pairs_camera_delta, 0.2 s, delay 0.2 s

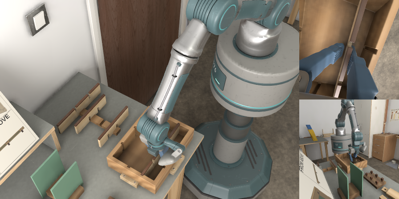R 46 194 1287, 14 45 88, 84 42 -35, 15. Base. Camera 1151, 0 -63 -78

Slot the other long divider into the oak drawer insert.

position x=+1 y=-33 z=-42 | base forward=+0 left=+0 turn_left=+0.0
